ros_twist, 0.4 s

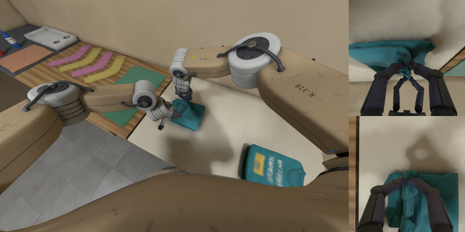R 537 -123 859, 34 -16 -93, -56 -82 -7, 1, tips 0 -10 144, 0 7 144. L 434 -54 858, 45 -31 -84, 56 83 0, 1, tips 0 11 144, 0 -7 144. Base. Head -7 57. Camera 90 -9 1380, 53 -7 -84, -12 -99 0

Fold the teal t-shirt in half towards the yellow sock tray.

right_twist: {linear: {x: 0.007, y: 0.010, z: -0.033}, angular: {x: -0.01, y: -0.01, z: 0.00}}
right_gripper: {position: 0.000}
right_thumb: {thumb_x: 0.000, thumb_y: 0.000, thumb_z: 0.000}
right_index: {index_x: 0.000, index_y: 0.000, index_z: 0.000}
left_twist: {linear: {x: 0.005, y: 0.009, z: -0.030}, angular: {x: 0.00, y: 0.00, z: 0.00}}
left_gripper: {position: 0.000}
left_thumb: {thumb_x: 0.000, thumb_y: 0.000, thumb_z: 0.000}
left_index: {index_x: 0.000, index_y: 0.000, index_z: 0.000}
cmd_vel: {linear: {x: 0.000, y: 0.000}, angular: {z: 0.000}}
head: {pan: 0.00, tilt: 0.00}
